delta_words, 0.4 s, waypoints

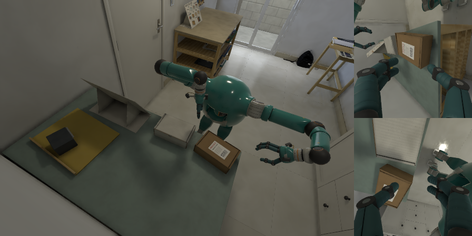R 190 740 701, 13 98 -12, 18 10 98, 60, tips 0 -39 145, 12 38 147, -12 38 146. L 498 751 433, -67 64 37, 46 76 -46, 60, tips 0 39 146, 12 -38 147, -12 -38 147. Base. Camera 1794, 5 75 66, 100 -7 0

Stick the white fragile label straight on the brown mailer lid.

done
